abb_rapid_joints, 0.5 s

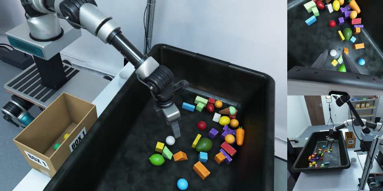R joints 22 70 17 48 -3 50 -61, 751 -136 665, 28 15 -95, 70 -71 9, 62. Torso joints 23. Camera 825 -665 1376, -26 64 -72, 90 43 6
MoveAbsJ [21.7,69.9,16.8,47.7,-3.2,50.0,-61.4], vmax, fine, tool0;
g_MoveTo 62.3;
Set_torso [23.2];

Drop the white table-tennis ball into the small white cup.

MoveAbsJ [21.4,72.3,16.8,46.2,-3.4,48.5,-62.2], vmax, fine, tool0;
